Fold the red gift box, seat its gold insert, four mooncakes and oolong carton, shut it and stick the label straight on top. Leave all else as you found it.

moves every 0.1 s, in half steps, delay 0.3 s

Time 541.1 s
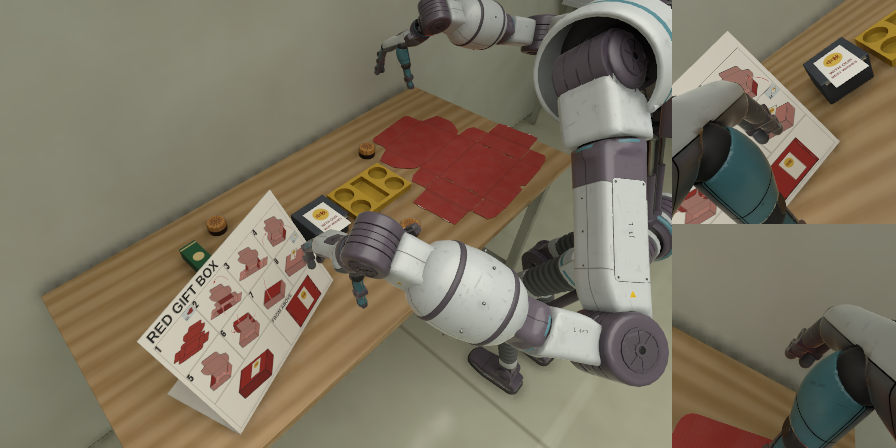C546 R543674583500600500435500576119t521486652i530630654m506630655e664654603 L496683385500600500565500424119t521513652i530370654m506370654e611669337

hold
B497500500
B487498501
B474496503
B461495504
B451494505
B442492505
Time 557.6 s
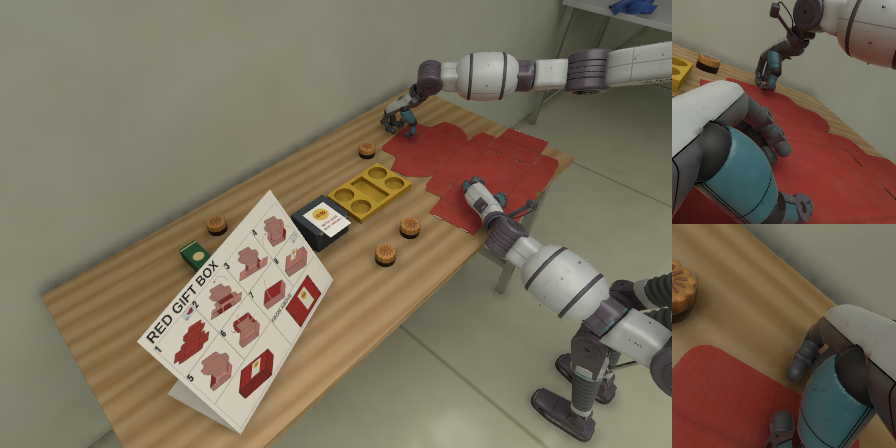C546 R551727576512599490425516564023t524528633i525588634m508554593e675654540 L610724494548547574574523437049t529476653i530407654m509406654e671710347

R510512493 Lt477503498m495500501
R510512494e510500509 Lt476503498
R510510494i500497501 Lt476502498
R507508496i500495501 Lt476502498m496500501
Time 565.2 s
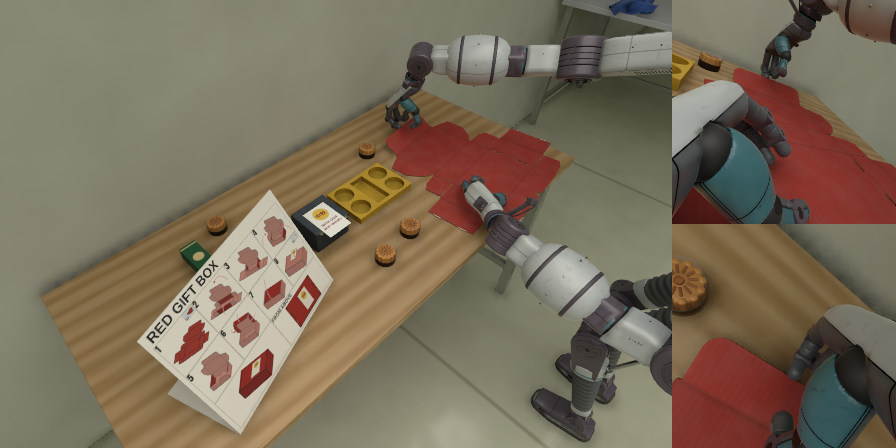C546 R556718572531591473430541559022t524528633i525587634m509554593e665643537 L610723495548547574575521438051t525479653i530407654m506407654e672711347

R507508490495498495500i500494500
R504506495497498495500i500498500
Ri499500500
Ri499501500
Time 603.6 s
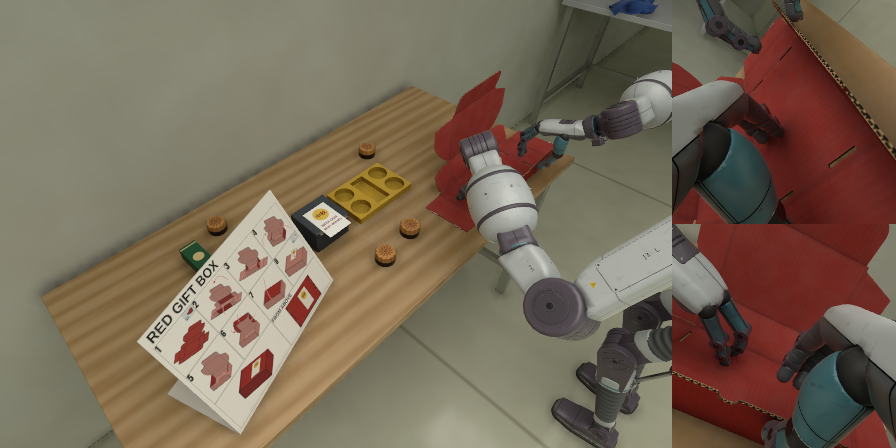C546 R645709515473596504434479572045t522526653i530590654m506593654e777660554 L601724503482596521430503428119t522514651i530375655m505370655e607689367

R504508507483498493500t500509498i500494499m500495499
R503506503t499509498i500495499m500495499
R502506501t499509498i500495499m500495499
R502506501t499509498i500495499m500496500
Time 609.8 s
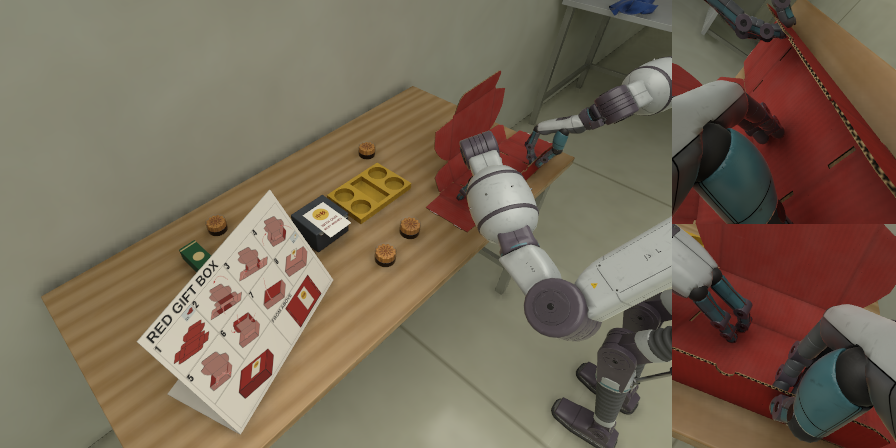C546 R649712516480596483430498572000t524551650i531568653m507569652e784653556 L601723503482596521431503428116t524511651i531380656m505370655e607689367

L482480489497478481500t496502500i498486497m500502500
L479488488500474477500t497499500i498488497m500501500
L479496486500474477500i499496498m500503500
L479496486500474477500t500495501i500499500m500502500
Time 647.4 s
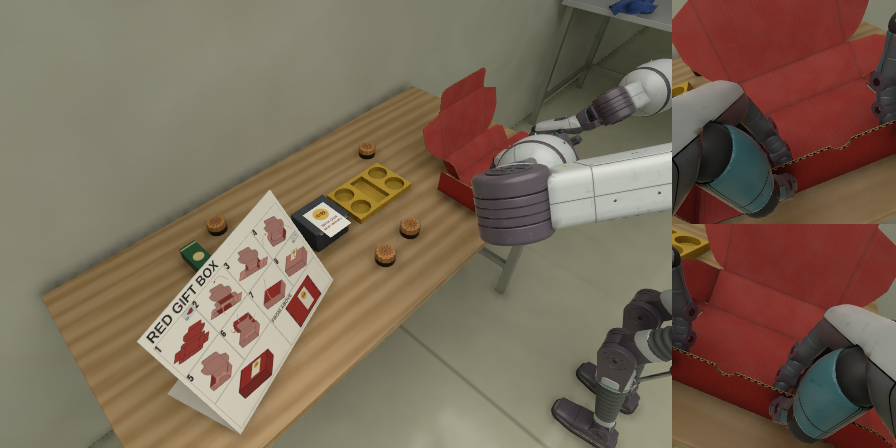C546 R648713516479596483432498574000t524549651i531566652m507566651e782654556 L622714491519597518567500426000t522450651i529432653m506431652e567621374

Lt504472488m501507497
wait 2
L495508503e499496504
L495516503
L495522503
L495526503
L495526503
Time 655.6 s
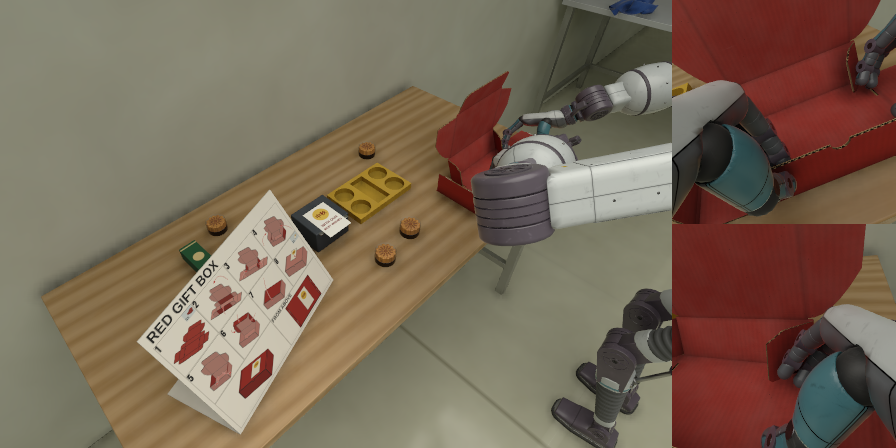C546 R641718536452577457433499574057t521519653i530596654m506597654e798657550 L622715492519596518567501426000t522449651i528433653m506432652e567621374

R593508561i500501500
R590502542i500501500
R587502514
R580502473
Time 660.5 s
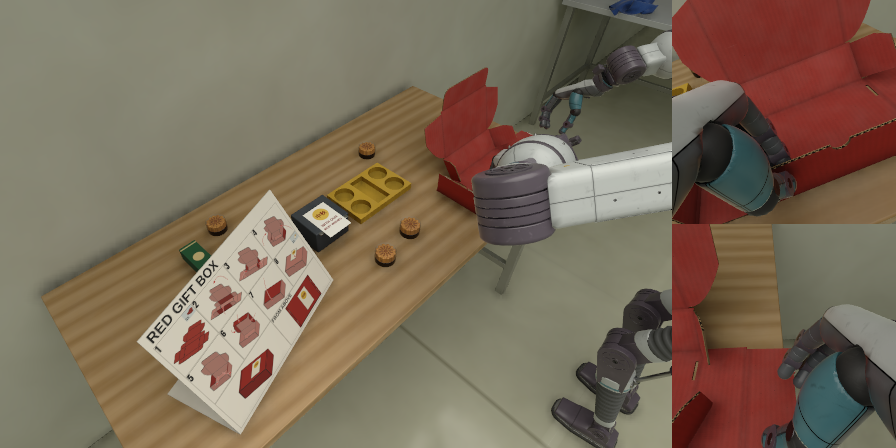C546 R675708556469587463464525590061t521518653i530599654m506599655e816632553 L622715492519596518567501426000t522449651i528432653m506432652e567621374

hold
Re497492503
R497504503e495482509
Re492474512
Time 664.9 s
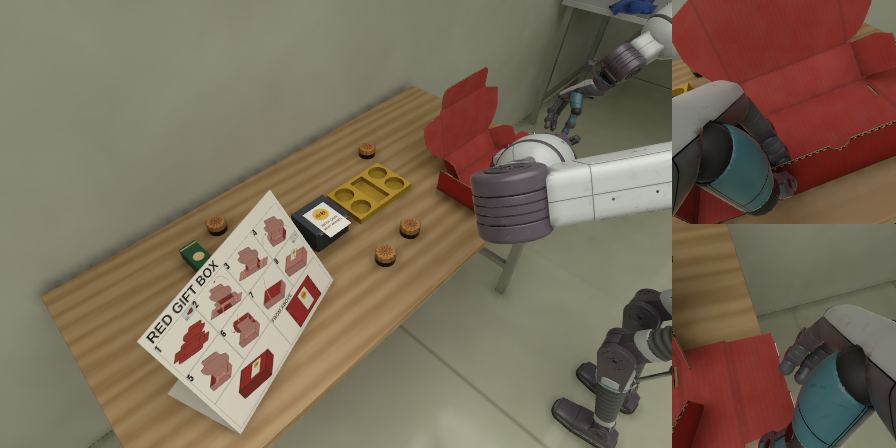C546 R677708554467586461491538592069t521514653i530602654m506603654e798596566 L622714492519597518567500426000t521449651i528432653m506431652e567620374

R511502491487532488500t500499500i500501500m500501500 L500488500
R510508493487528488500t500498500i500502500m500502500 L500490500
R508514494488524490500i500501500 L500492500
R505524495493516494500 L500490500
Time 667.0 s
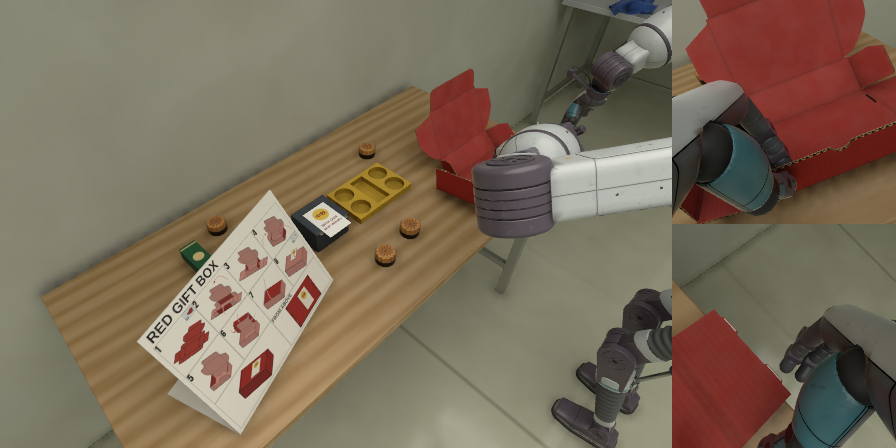C546 R682718550463584460536553577075t521510653i530606654m506606654e792604568 L622707491519597518567500426000t521449651i528432653m506431653e566616373

R474502480
R476502481
R485500487
hold
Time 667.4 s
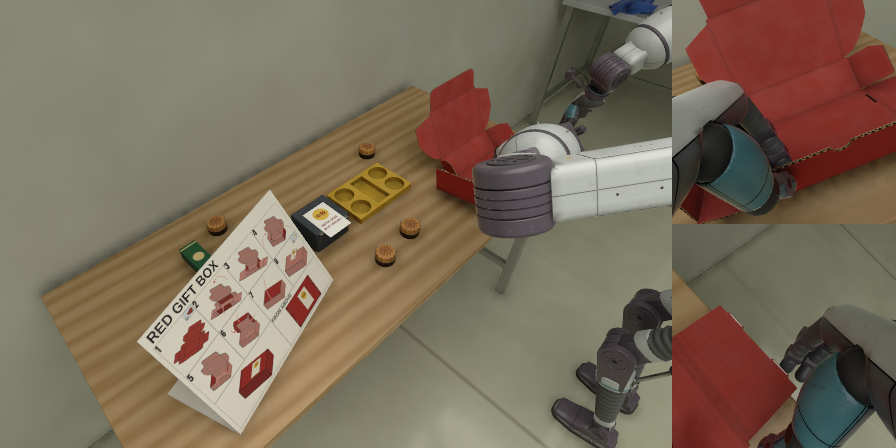C546 R679718548463584460536553577075t521510653i530606654m506606654e790604568 L622707491519597518567500426000t521449651i528432653m506431653e566616373

L502500501
hold
L502504501
R498494499 L500516500
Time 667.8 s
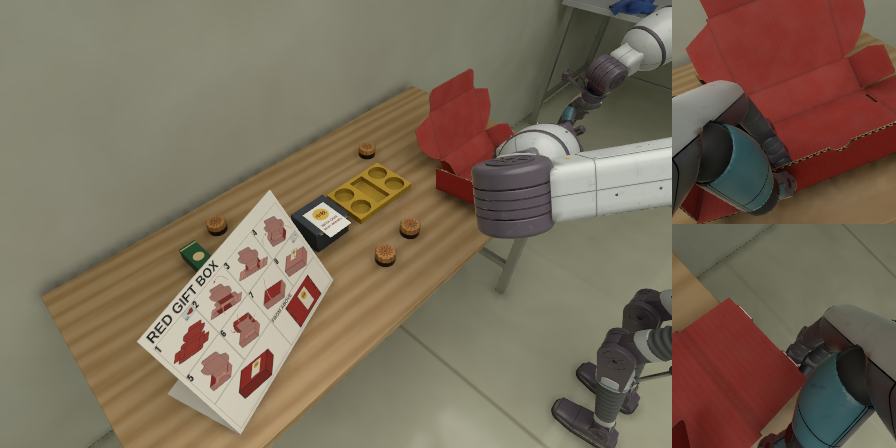C546 R677718546463584460536552577076t521510653i530607654m506606654e786605569 L622707491519597518567500426000t521449651i528432653m506431653e566616373

R496486499i500498501 L500528500
R494480500 L500534500
R494480500 L502534501
Ri500497500e498490501 L500522500
R500496500 L500510500
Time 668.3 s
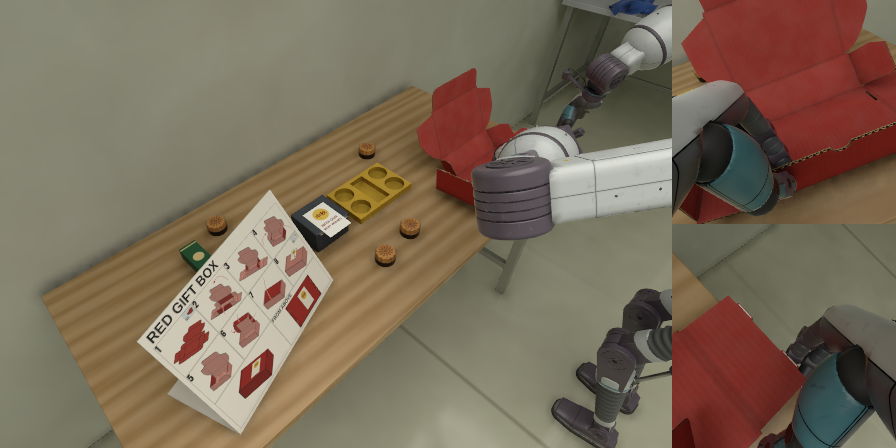C546 R676716546463584460536552577076t521510653i530607655m506606654e786605569 L622710491519597518567500426000t521449651i528432653m506431653e567618373

hold
R500500500
L500502500
L499508502
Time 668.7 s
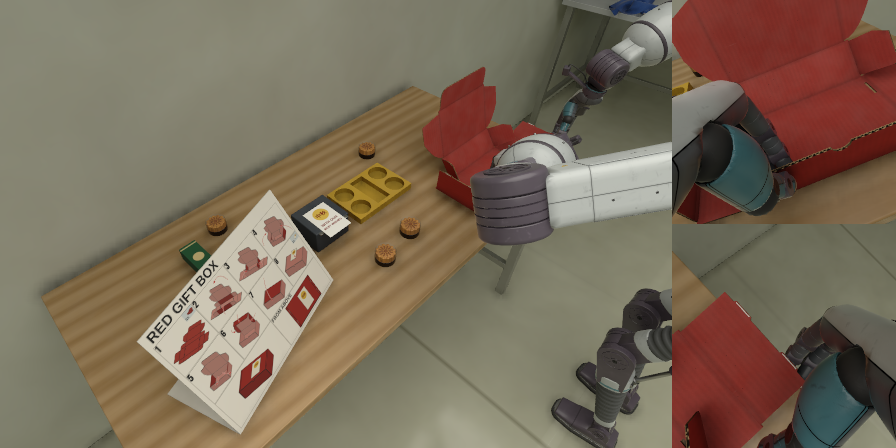C546 R676714546463584460536553577075t521510653i530605655m506606654e786603569 L622714491519597518567500426000t521449651i528432653m506431653e567621374

L499514502
L500518500e500502508
Ri500499499 L500524500
hold
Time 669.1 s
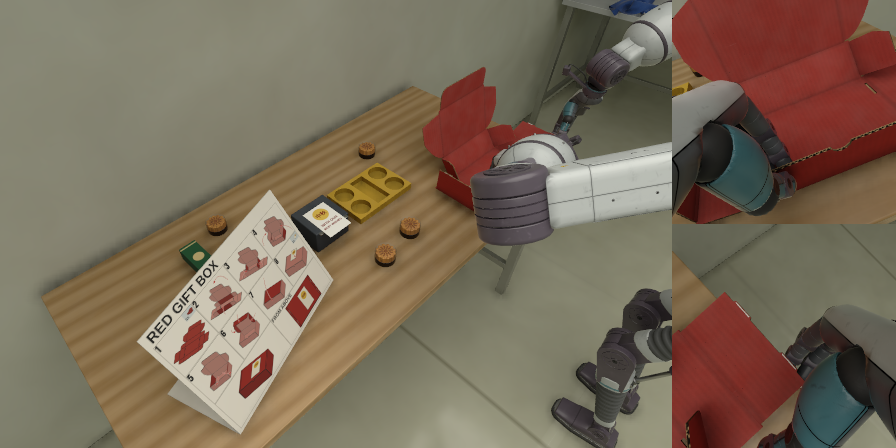C546 R676714546463584460536553577075t521510653i530605655m506606654e786603569 L622714492519597518567501426000t521449651i528432653m506431652e567621374

hold
hold
Ri500501500
R494494500502500499500 L499524502
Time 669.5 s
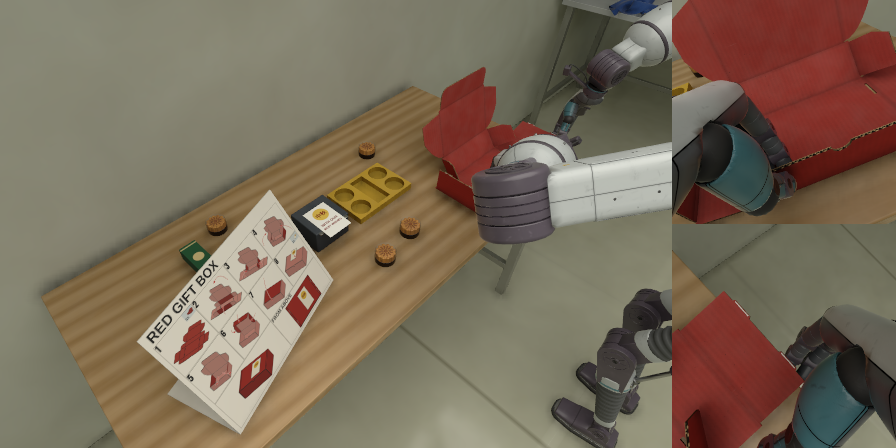C546 R676714546463584460536553577075t521510653i530605654m506606654e786603569 L622715492519596518567501426000t521449651i528433653m506431652e567620374

R477466492514502494500i500501501 L497524503
R457438482525506486500e415470513
R442428471533506480500e375462515 L495524505
R438438468535506479500e356466509 L495524505498502499500
R444458472535504479500i500497500e360490502 L492524506
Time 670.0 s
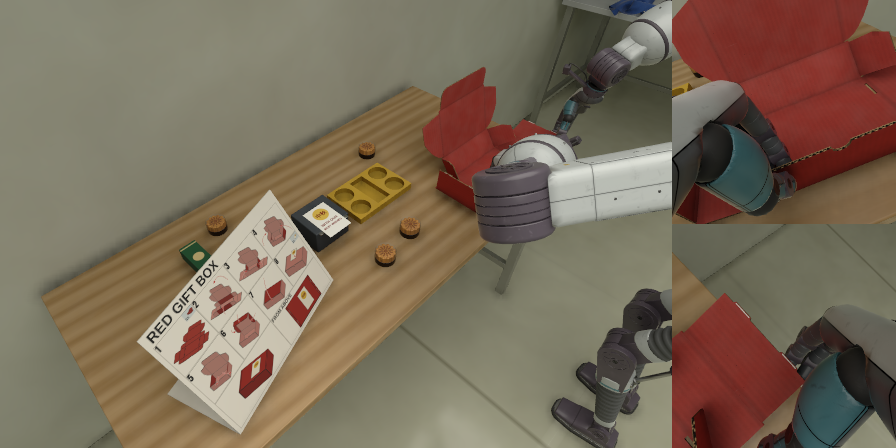C546 R673708544466588468540544580076t521510653i530607655m506606654e779600570 L622715492519597518567501426000t521449651i528433653m506432652e567621374

R457480482533504478500e373514495 L492524506
R476510504533504478500e394524493
R493530523533506480500
R500528523522504488500i501498500
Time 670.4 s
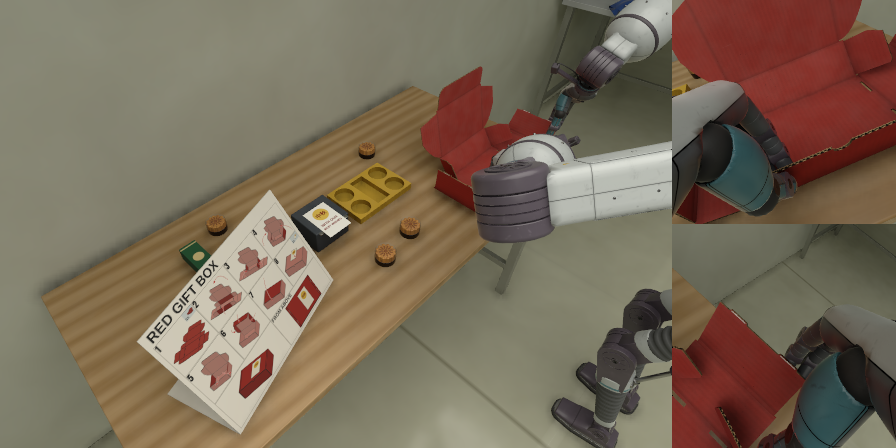C546 R664699540477597489547521586076t521510653i530607655m506606654e758597572 L621715492519597518566501425000t522450652i528433652m506432652e567620374

R499512512
hold
hold
hold
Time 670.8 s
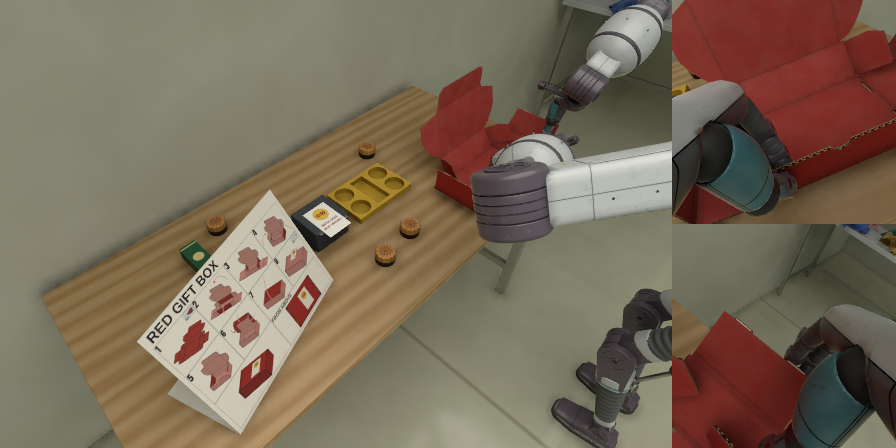C546 R663702543487599507551501586075t521510653i530605655m506606654e742601570 L621715493519597518566501425000t522450652i528433652m506432652e567620375

Ri500500499
R495502503
R495504505
Ri499501500
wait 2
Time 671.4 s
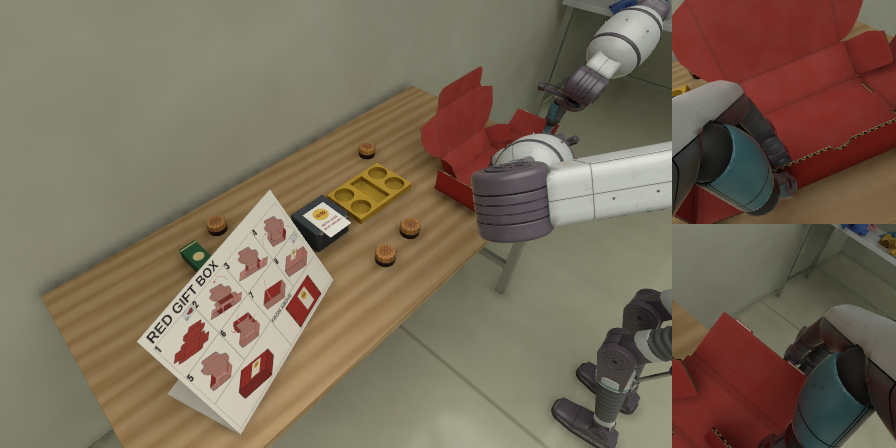C546 R663703543487599507551500586075t521510653i530605654m506606654e741601570 L621715493519597518566501425000t522450652i528433652m506432652e567620375

R494524515498498485500t500498500i500502501m500502500
R492546527498498470500t500499500i500501501m500501500
R487558530500498465500t500496500i500504501m500504500e432520483
R485554525503498466500t500499500i501500500m500501500e427520479
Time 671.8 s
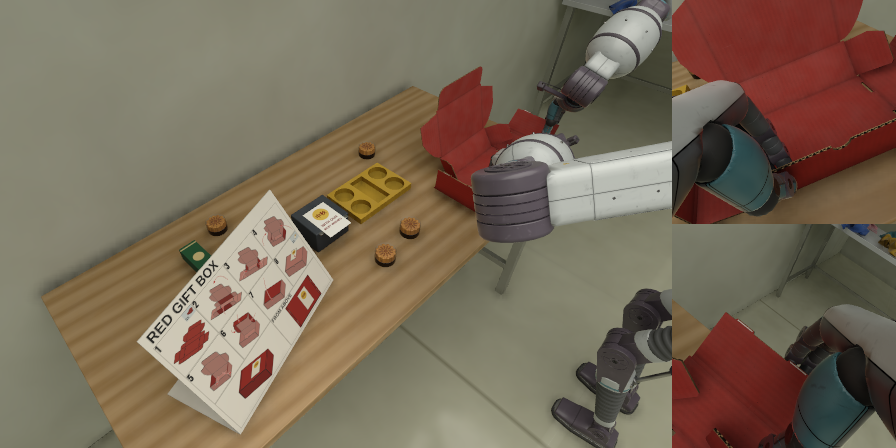C546 R663703543488599507551500586076t521510653i529606654m506606654e740602570 L621715493519597518566501425000t522450652i528433652m506432652e567620375

R485546515508498471500i501498500e424522476
R485542502513498477500t500503500i501501500m500498500
R483530495515496483500t500504500i500497500m500499500
R482522491513496489500t501515500i500489501m500496500
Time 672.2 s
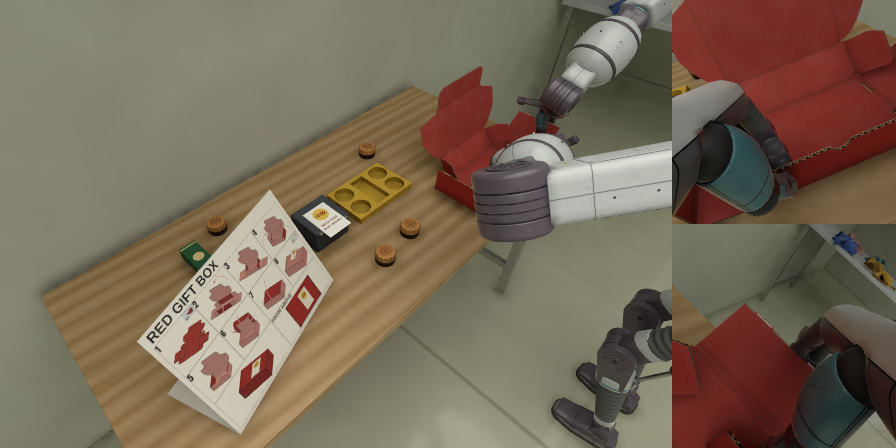C546 R662712549509599507549489587082t521508653i529612655m506609654e730605567 L621715493519597518566501425000t522450652i528433652m506432652e567620375

R482516491510496494500t502527498i500478501m500492499
R483512493505498495500t502533495i501474500m500489499
R487510494503498497500t502522496i501481499m500492499
R487508494503498497500t501516496i500482497m500486499
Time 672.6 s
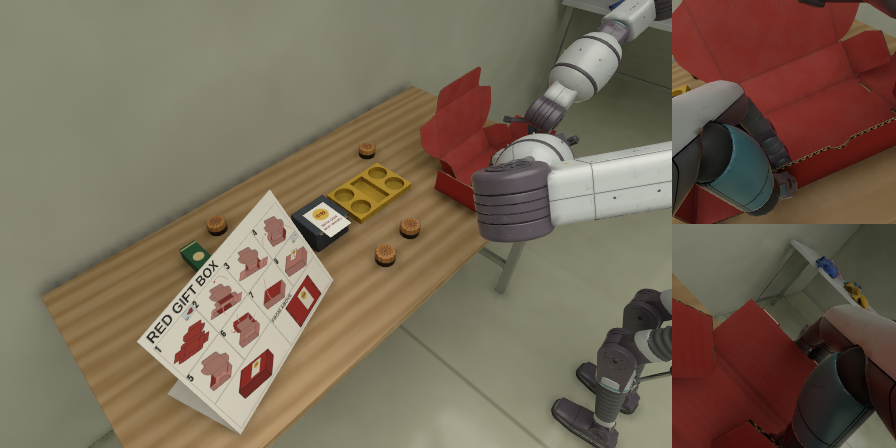C546 R661718549521596516546476585076t521514653i529613654m506607654e718610563 L621715493519597518566501425000t522450652i528433652m506432652e567620375

Rt500504499i500490498m500488499
R494506498t499495502i500496500m500491500
Rt499491504i500500501m500496501
Rt499492503i500501501
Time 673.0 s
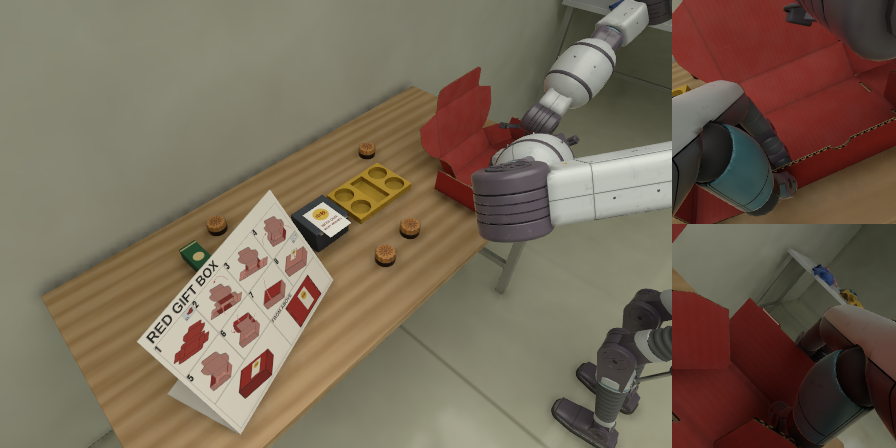C546 R659719547523595520545472585025t524546649i529588654m506594653e713612561 L621715493519597518566501425000t522450652i528433652m506432652e567620375

Rt499495502
Rt499496501i501500500
Rt499496501i501501500 L498522501498498499500
Rm500501500 L495520505
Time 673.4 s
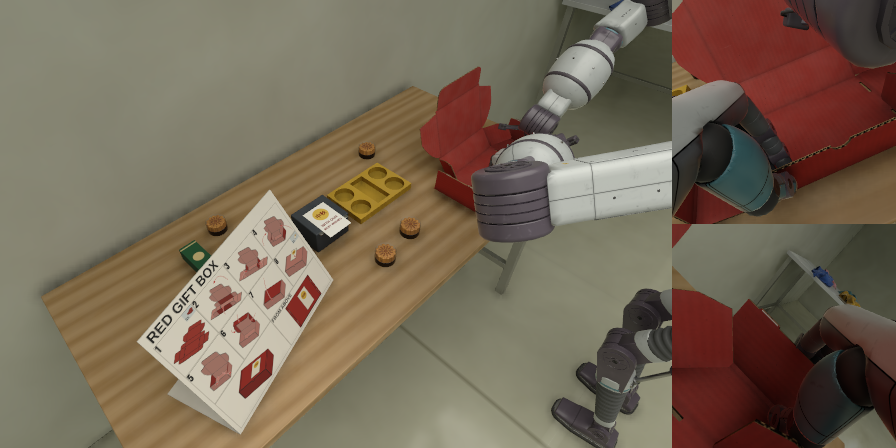C546 R658719547523595520545471585025t522540652i529586654m506584654e713612561 L621715493519597518566501425000t522450652i528433652m506432652e567620375

Rt500497500 L494522507498498499500
L493522509498498499500
Rt500498500
L497524503
hold
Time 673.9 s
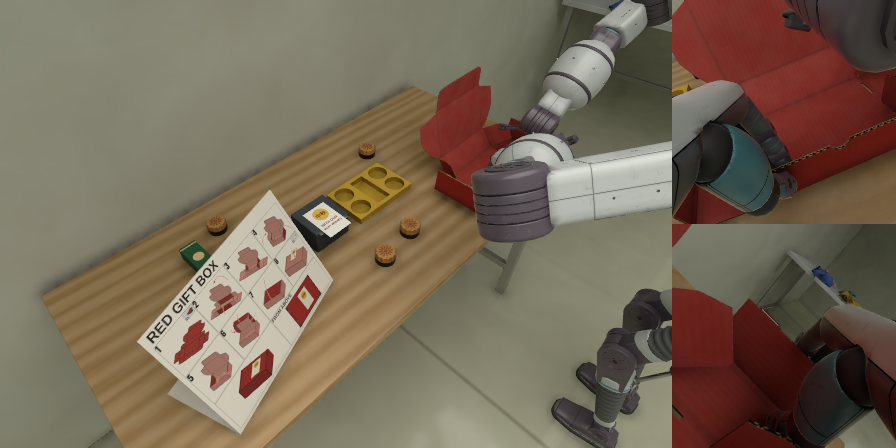C546 R658719547523595520545471585031t521535653i530588654m506585654e713612561 L620715493519597519567501426000t522450652i528433652m506432652e567620375

hold
Ri500500501
R492502498495500503500t500497501i500501501m500501501
R481498493483500508500t500492501i500504500m500506501
R476492491473500515500t500486501i500507500m500511501e535484516
R477486492470502519500t500486500i500507500m500511500e548480522
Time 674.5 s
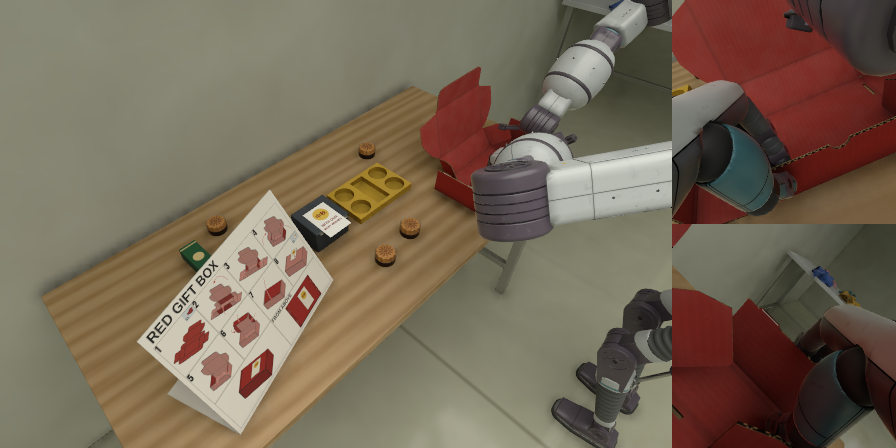C546 R658719547523595520545472585033t521534653i530590655m506585654e713612561 L620715494519596519567501426000t522450652i528433652m506433652e567620375

R482486491469502520500t500489500i500504500e558484523
R484486491469502522500t500492499e566492523
R484488489468502524500t500496499i500494499e569494521
R485494487468502524500t500495499i501495499m500502499
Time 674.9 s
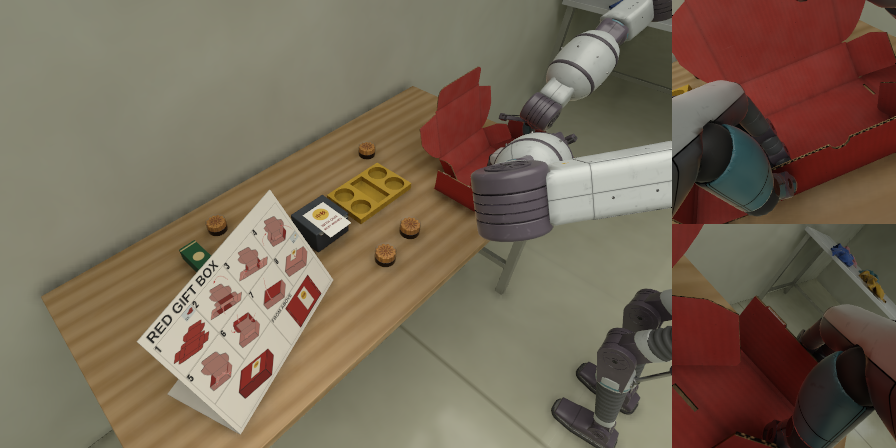C546 R655718544514599505547489588055t521522654i530599655m506595655e719609564 L620715494519596519567501426000t522450652i528433652m506433652e567620375

R483498485470500525500t500494500m500503500
R482504482472500527500i501494500m500503500
R482508482477500529500t500495500m501501500
R487512486484498527500i500491501
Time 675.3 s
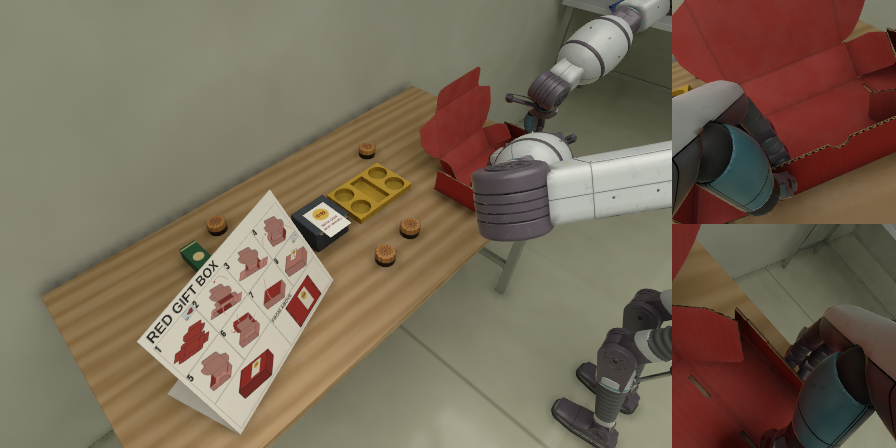C546 R651714541496598482548517586068t521515653i530606654m505601654e736608569 L620715494519597519567501426000t522450652i528433652m506433652e567620375

R496506493489498524500t500496500
R508496502495498519500e556498508
R523484515495500517500t500495500i500502500m500503500e569488507
R534476528493498517500t499496500i500504500e588484506
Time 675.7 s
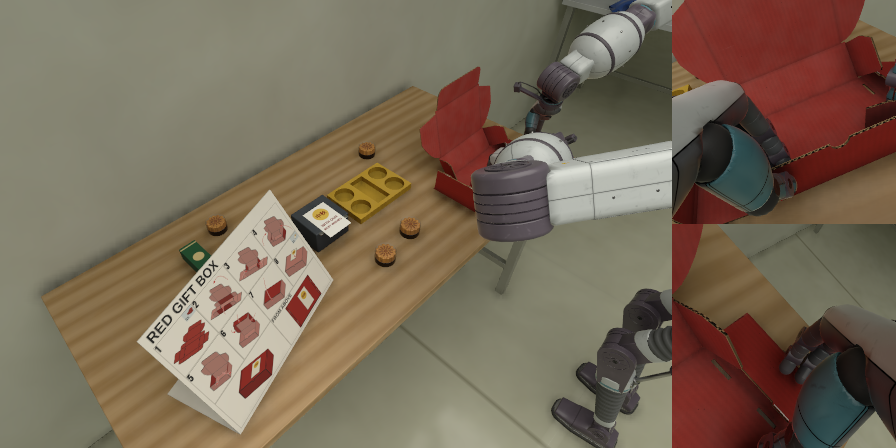C546 R648715538480594471544535583071t522511653i530602654m506603654e744611570 L620715494519596519567501426000t522450652i528433652m506433652e567620375

R544476537488498513500i500506500e601486504
R545484540484498512500t499498500i500507500m500503500e600490499
R532492534485498508500t500501500i500506500
R514498518
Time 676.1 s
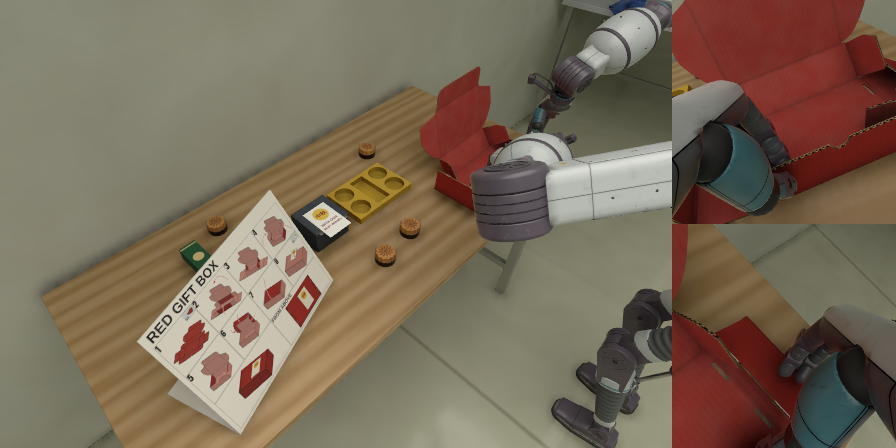C546 R652711540469589467538543582076t522507653i530601655m506606654e758610571 L620715494519596519567501426000t522450652i528433652m506433652e567620375

Ri500501500
hold
hold
hold
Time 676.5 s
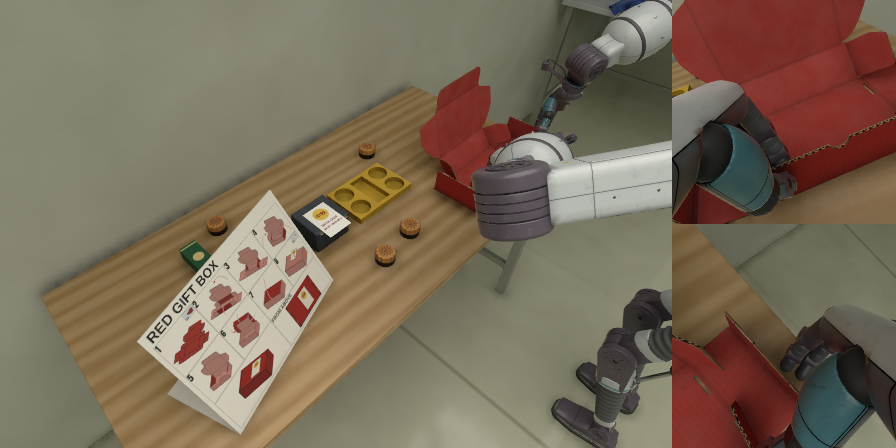C546 R659708545464584460534552578081t521507653i530608655m506608654e773608571 L620715494518597519568501426000t521450652i528433652m506433652e567620375

R499462502 L500520500t503477491i502514495m500504499
R499424502500498500500t500502500i500499500m500499500e518464501 L500518500498498499500t502485494i501509497m500502499
R498414501504494501500t500504500e518458501 L500516500t500495499i500503499m500501500
R497440497508490502500t500509500i500496500m500497500e508468500 L502514501t499500500i499500500
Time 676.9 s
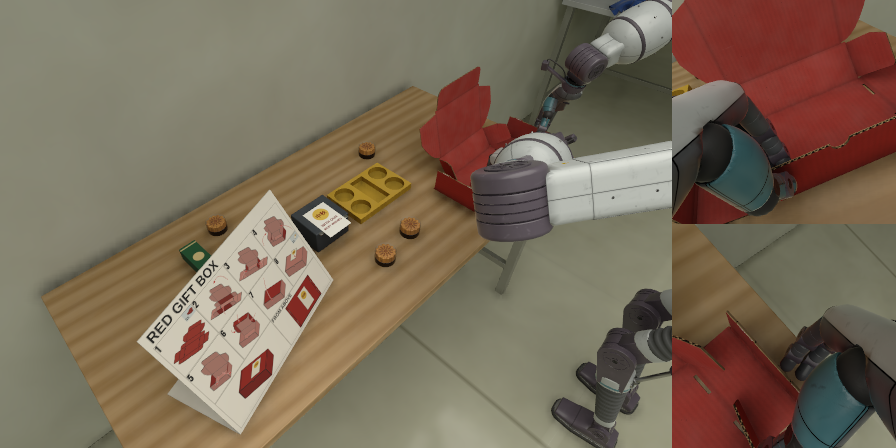C546 R658708545464584460534552578081t522507653i530608655m506608654e772608571 L620715494519596519567501426000t522450652i528433652m506433652e567620375

R495466496512486503500t500503500i500498500e504484499 L502512501498500499500m500500499
R495484495515484504500t500502500i500496500m500495500 L499506502t500498499i499500499m500500499
R498494493517482505500t500502500i500499500m500499500 L500500500t500498499
R499496489517482505500t500511500i500494500m500497500 L502496499t500498499i499499500m500499500
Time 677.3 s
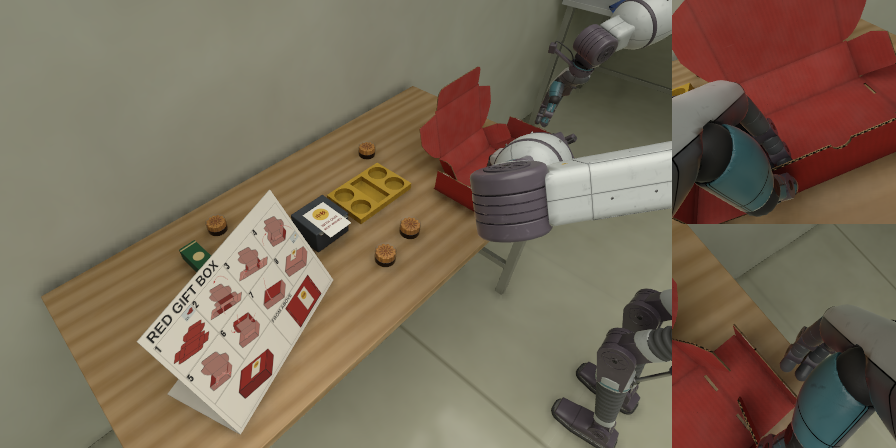C546 R658693545465585461529549582073t522513653i530606655m506606654e776601571 L620716494519597518568501427000t522453653i529432653m506432652e567621376

R498496491517480505500t500502500i500498500 L502494499500498500500t500502499i499495500m500496500
R498496491517480505500t500502500i500496500m500495500 L501496498t500503499i500495501m500496501
R500498492517482505500i500495500m500495500 L501498498t500507500i501492501m500492502
R498498491517482507500t500503500m500495500 L500494500i501495501m500495502
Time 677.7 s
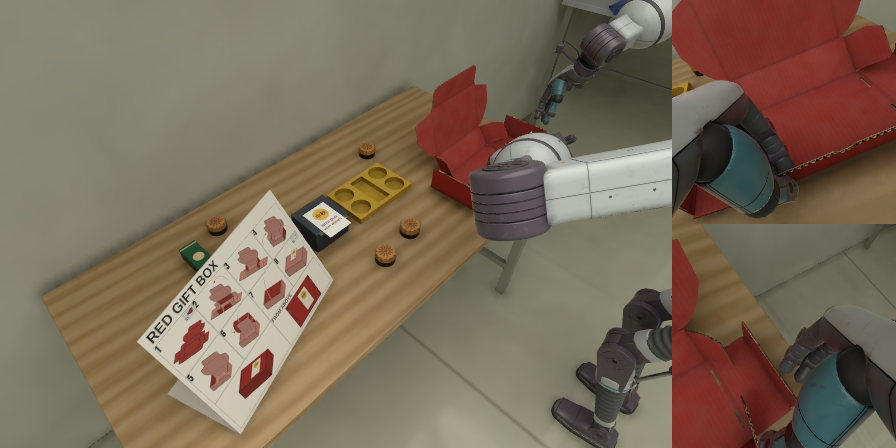C546 R658691544467588467519541589066t522517653i530603655m506604654e776601571 L620715494519597518568500427002t521454652i528432652m506431652e567621376

R498498491517482507500t500504500i500495500m500495500e502500499 L500484500t500507501i501493501m500493501
R498498491517480505500t500506499i500496499m500498499e502496501 L500468500i501495501m500496501
R498496491519480505500t501517498i500489498m500494499e502498501 L498450499t500506501i501493501m500494501
R498498491519482505500t500500501i500497500m499498500e504502501 L498438501499504502500t500503501i501496501m500497501
